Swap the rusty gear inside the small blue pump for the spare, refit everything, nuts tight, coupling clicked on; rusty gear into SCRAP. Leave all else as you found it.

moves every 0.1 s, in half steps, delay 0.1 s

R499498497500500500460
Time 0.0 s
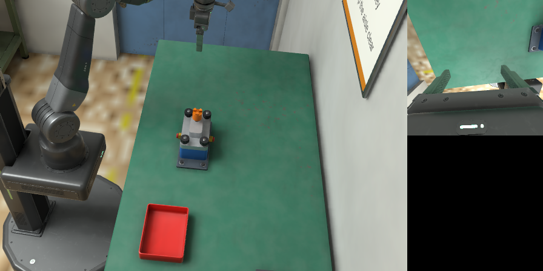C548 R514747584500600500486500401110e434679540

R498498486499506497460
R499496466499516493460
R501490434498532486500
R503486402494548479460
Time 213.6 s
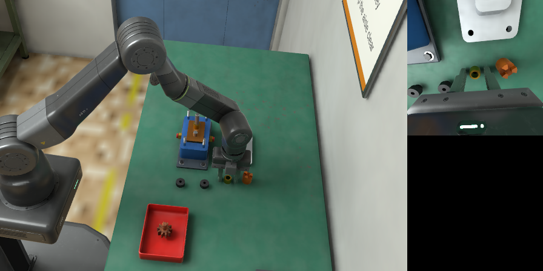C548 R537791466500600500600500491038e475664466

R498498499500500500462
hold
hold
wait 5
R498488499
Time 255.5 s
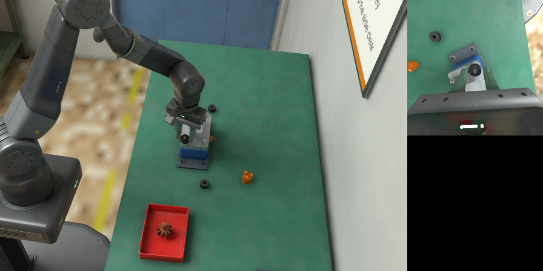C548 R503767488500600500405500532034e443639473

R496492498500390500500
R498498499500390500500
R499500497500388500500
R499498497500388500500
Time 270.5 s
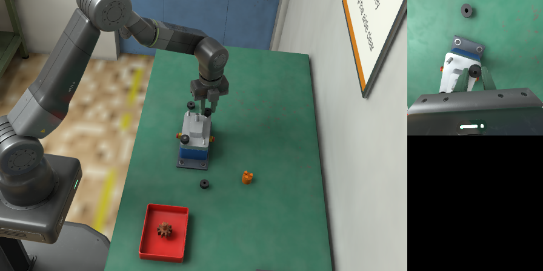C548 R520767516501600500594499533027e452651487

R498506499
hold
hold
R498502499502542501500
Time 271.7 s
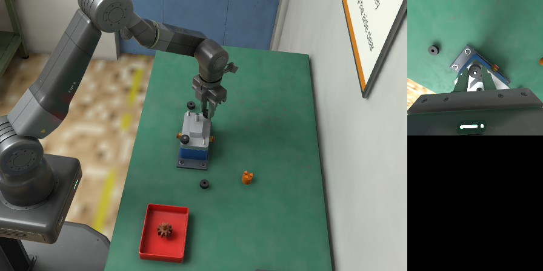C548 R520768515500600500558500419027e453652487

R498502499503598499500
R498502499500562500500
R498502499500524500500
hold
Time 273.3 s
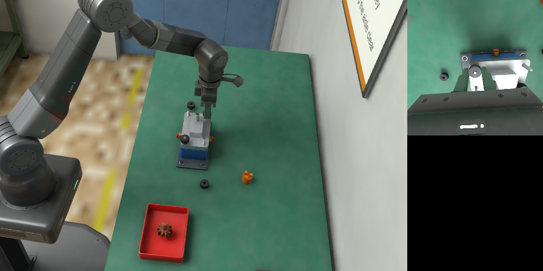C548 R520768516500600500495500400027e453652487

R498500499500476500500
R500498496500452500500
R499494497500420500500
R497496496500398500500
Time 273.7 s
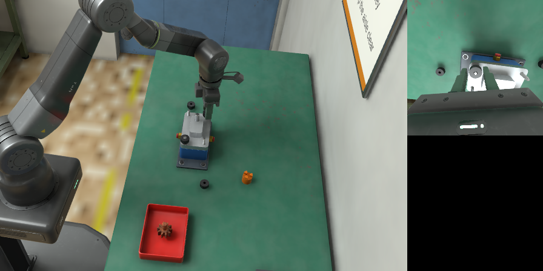C548 R520768516500600500522500402034e453652487

R496498498500388500500
R498498499501384498500
R498498499501384498500
R496498498500386500500
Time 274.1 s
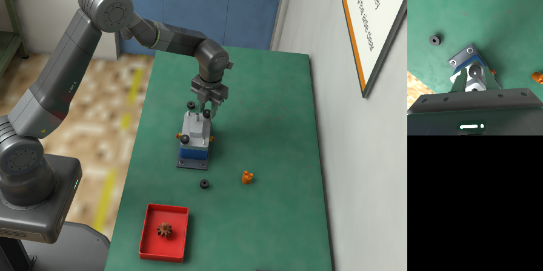C548 R520768516500600501588500452034e453652487

R498498499498386499500
R499498497498392499500
R497498496500432500500
hold
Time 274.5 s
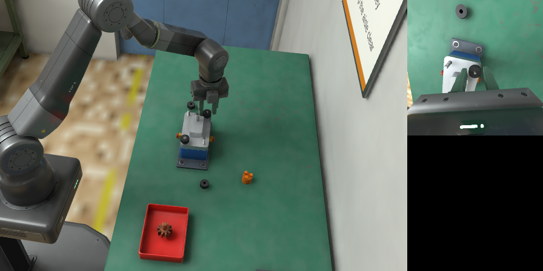C548 R520768516500600500596500529034e453652487

R498498499
hold
R498498499500500500466
hold
R498500499500506500500
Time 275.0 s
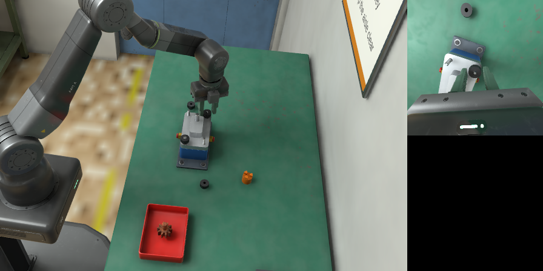C548 R520768516500600500594500533034e453652487

R496500498500526500500
R496498498501548498500
R498498499501578498500
R498498499500602500500
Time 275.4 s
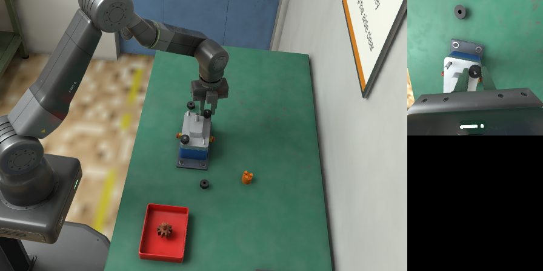C548 R520768516500600500599500515026e453652487

R498498499500612500500
R498498499501616498500
R498498499501616498500
R498498499500616500500
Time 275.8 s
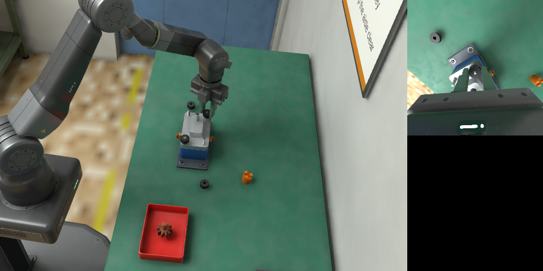C548 R520768516500600500579500438026e453652487

R498498499500614500500
R498498499501606498500
R498498499501568498500
hold
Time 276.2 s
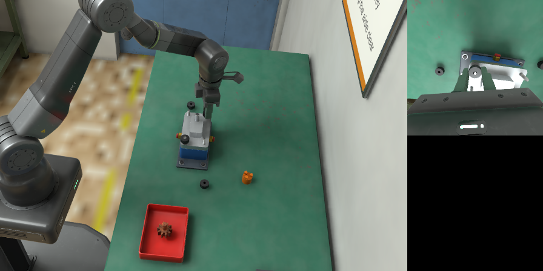C548 R520768516500600500506500400026e453652487

R498498499500504500500
hold
hold
R498498499500498500510
R498498499500494500507
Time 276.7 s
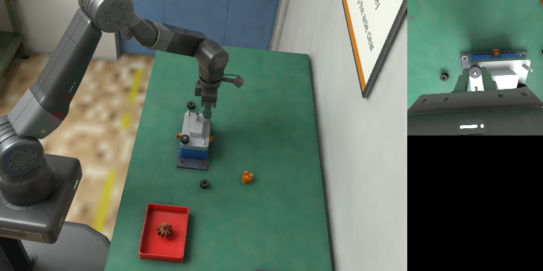C548 R520768516500600500495500400026e453652487

R498498499500476500500
R496498498500452500500
R496498498500420500500
R499498497500396500500
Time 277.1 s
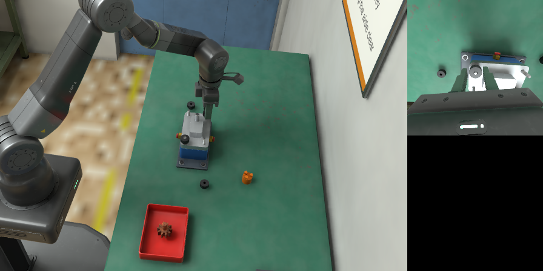C548 R520768516500600500514500401033e453652487

R499498497500388500500
R496498498500386500500
R496498498500384500500
R498498499501384498500
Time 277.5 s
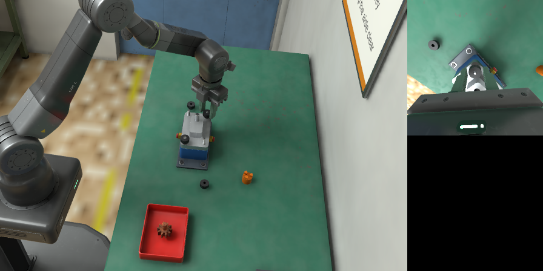C548 R520768516500600500582500442033e453652487

R499498497501386498500
R499498497500394500500
R498498499500434500500
R498498499500476500500
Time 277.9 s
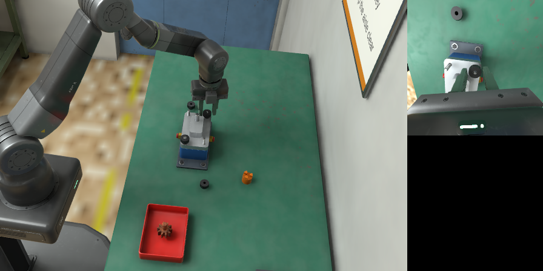C548 R520768516500600500597500523033e453652487

hold
hold
R496498498500502500467
R496498498500506500500
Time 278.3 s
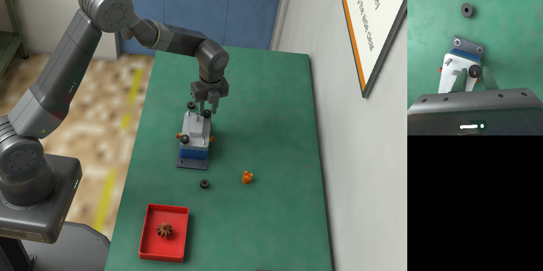C548 R520768516500600500594500533033e453652487

R496498498500524500500
R498498499500548500500
R498498499501580498500
R498498499501604498500
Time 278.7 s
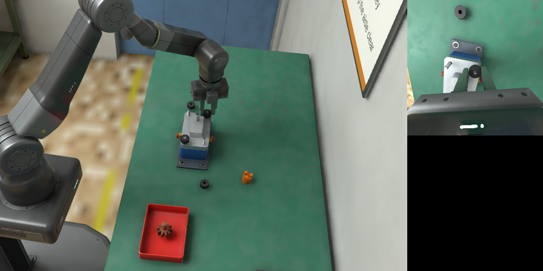C548 R520768516500600500599500515027e453652487

R498498499500612500500
R498498499500614500500
R496498498500616500500
R496498498500616500500
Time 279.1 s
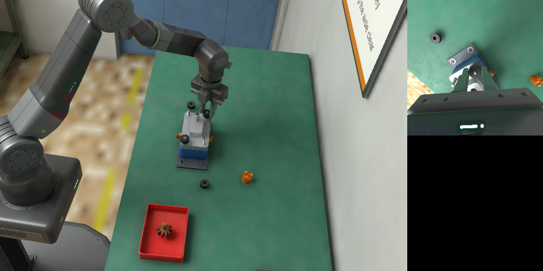C548 R520768516500600500579500438027e453652487

R496498498500614500500
R496498498500606500500
R496498498500568500500
hold
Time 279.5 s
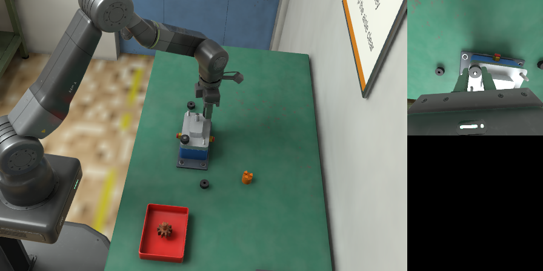C548 R520768516500600500506500400027e453652487

R496498498500504500500
hold
hold
R496498498500498500510
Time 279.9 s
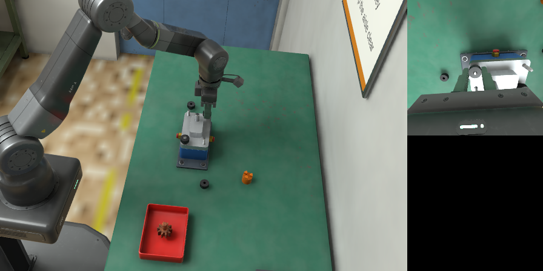C548 R520768516500600500495500400027e453652487

R496498498500494500507
R496498498500474500500
R498498499500450500500
R498498499500420500500
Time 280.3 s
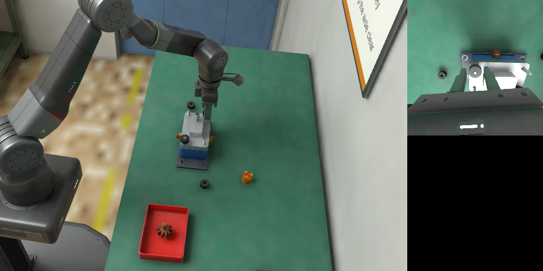C548 R520768516500600500508500400034e453652487

R499498497500396500500
R499498497500388500500
R498498499500386500500
R496498498500384500500
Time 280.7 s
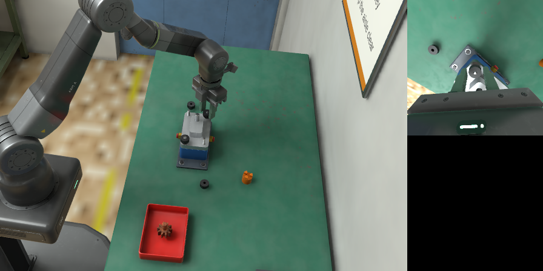C548 R520768516500600500575500434034e453652487

R496498498500384500500
R499498497500386500500
R498498499500394500500
R498498499501434498500
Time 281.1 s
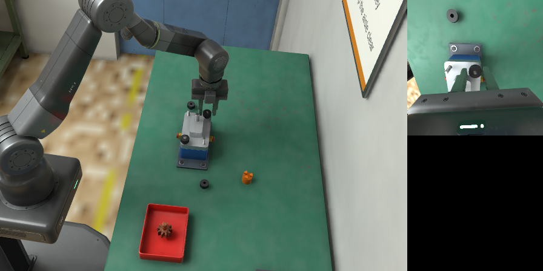C548 R520768516500600500599500513034e453652487

R498498499501476498500
hold
hold
R497498496500502500466
R497498496500506500500
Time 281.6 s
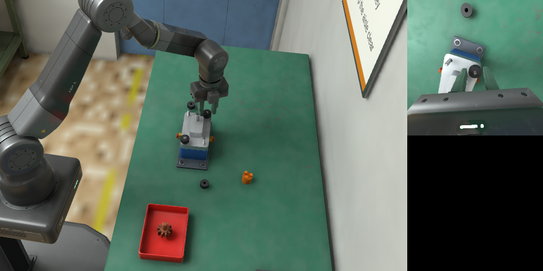C548 R520768516500600501594500533034e453652487

R498498499500524500500
R498498499500548500500
R498498499500578500500
R498498499500602500500
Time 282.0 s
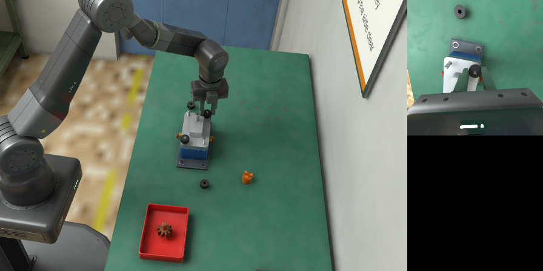C548 R520768515500600500599500514027e453652487

R498498499500614500500
R498498499500616500500
R498498499500616500500
R498498499500614500500
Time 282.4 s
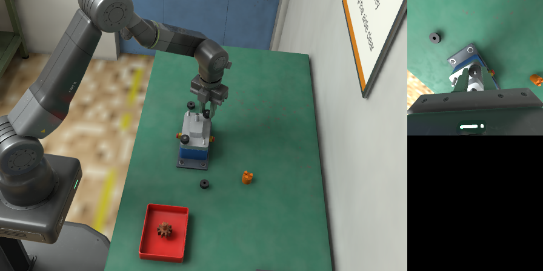C548 R520768515500600500578500438027e453652487

R498498499501614498500
R498498499501608498500
R498498499500568500500
R498498499500524500500
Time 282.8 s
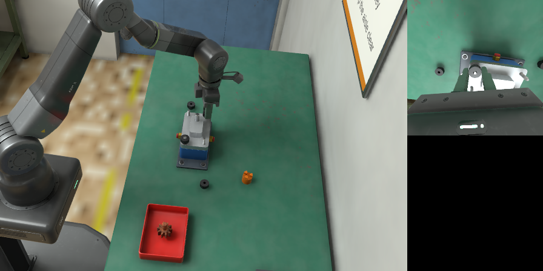C548 R520768516500600500506500400027e453652487

hold
hold
R498498499500498500510
R498498499500494500507
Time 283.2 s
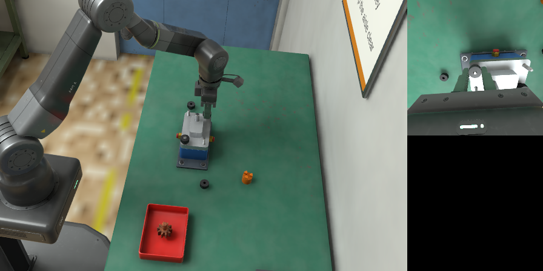C548 R520768516500600500495500400027e453652488

R498498499501476498500
R497498496500452500500
R497498496500422500500
R499498497500398500500
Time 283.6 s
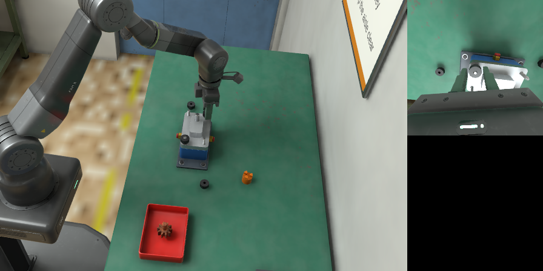C548 R520768516500600500521500402034e453652487

R498498499500386500500
R498498499500384500500
R496498498500384500500
R496498498500386500500
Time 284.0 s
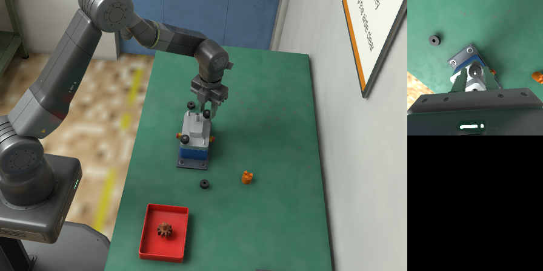C548 R520768516500600500587500451034e453652487

R498498499500386500500
R498498499500392500500
R499498497500432500500
hold
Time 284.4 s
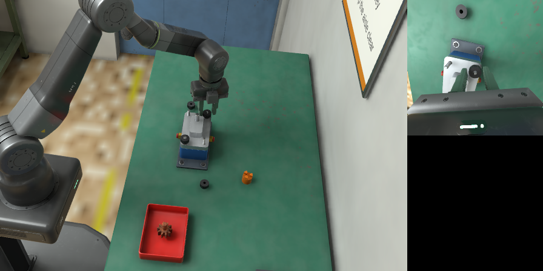C548 R520768516500600500596500529034e453652487

hold
hold
R496498498501500498466
R496500498501504498500
R498498499500524500500
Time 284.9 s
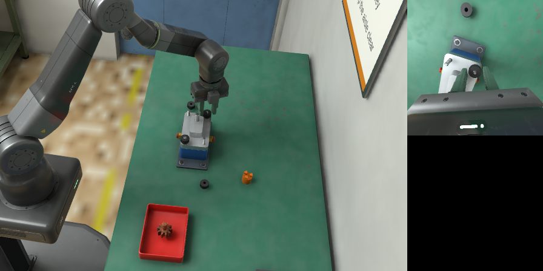C548 R520768515500600500595500533034e453652487

R498498499500550500500
R496498498500580500500
R498498499500602500500
R498498499500612500500
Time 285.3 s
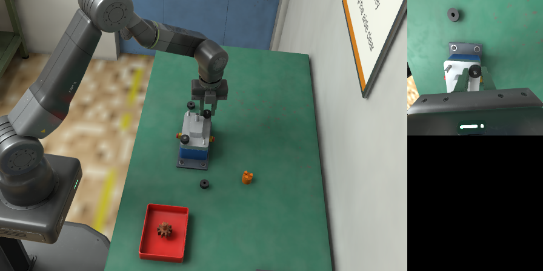C548 R520769516500600500600500497026e453652487

R498498499500616500500
R498498499500616500500
R498498499500614500500
R498498499501614498500
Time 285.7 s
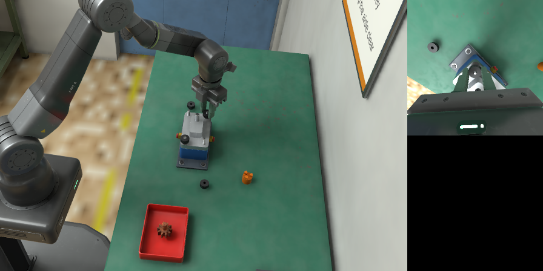C548 R520769516500600500563500422026e453652488

R498498499501608498500
R498498499500568500500
R498498499500524500500
hold
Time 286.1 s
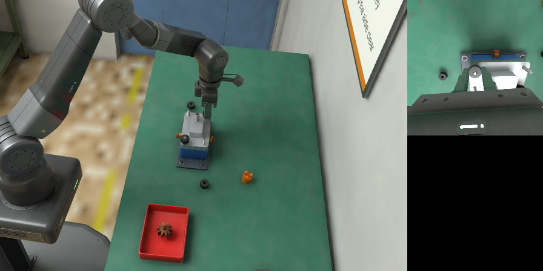C548 R520769516500600500497500400026e453652488

hold
R498498499501500498510
R498498499501494498507
R498498499500474500500
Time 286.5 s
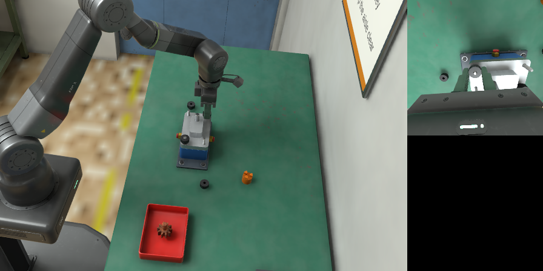C548 R520769516501600500495500400026e453652488

R498498499500452500500
R497498496500422500500
R497498496500398500500
R496498498500388500500
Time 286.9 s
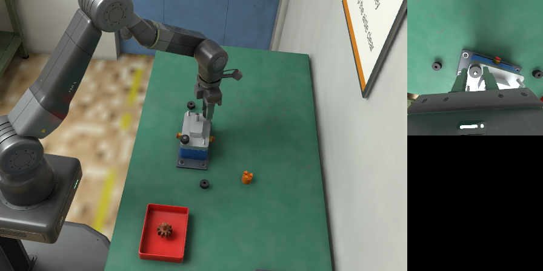C548 R520769516500600500540500408033e453652488

R498498499500384500500
R498498499500384500500
R499498497500386500500
R496498498498386499500
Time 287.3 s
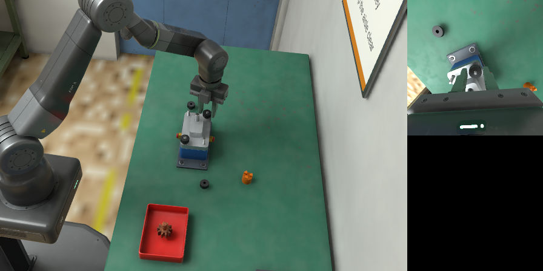C548 R520769516500600500596500471033e453652487

R496498498498392499500
R498498499500432500500
R499498497500476500500
hold
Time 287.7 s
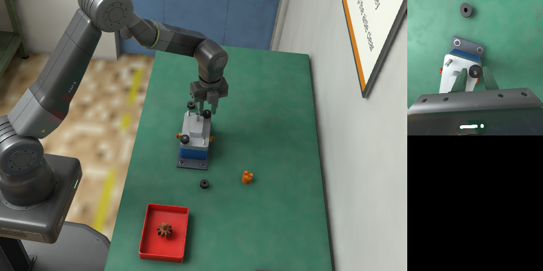C548 R520769516500600500595500533033e453652487

hold
R498498499500502500467
R498498499500506500500
R498498499500524500500
R498498499502548501500
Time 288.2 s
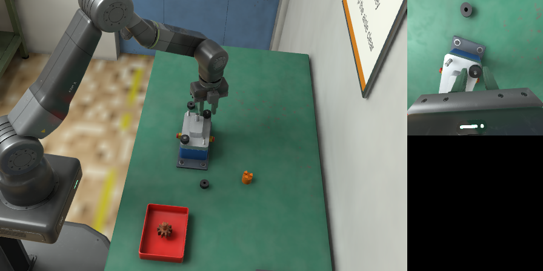C548 R520769516500600500595500531033e453652488

R498498499503580499500
R496498498501604498500
R496498498500612500500
R496498498500614500500
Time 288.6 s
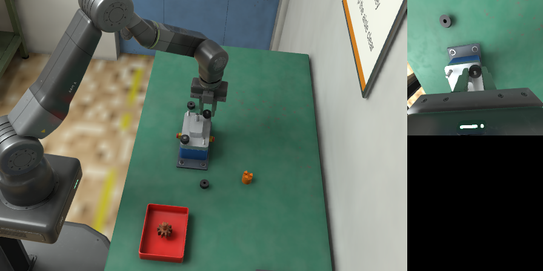C548 R520769516500600500597500476027e453652487

R496498498500616500500
R496498498500616500500
R496498498500614500500
R496498498500606500500
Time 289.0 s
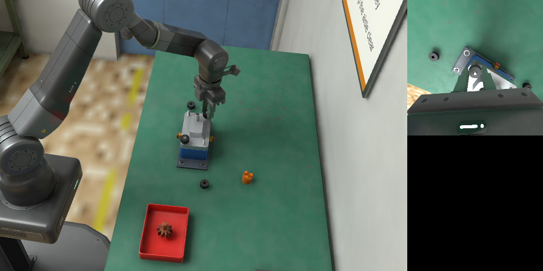C548 R520769516500600500545500411027e453652487

R496498498500568500500
hold
R496498498500504500500
hold
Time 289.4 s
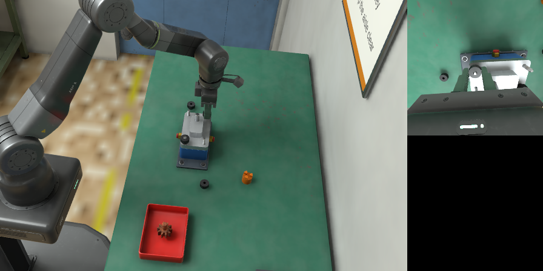C548 R520769516500600500495500400027e453652488

R496498498500500500510
R496498498500498500507
R496498498500494500500
R496498498500474500500
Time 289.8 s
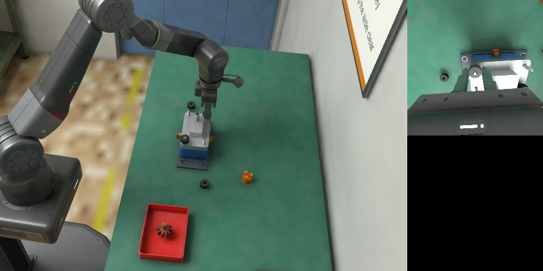C548 R520769516500600500495500400037e453652488

R496498498500450500500
R498498499500422500500
R499498497500398500500
R499498497500386500500
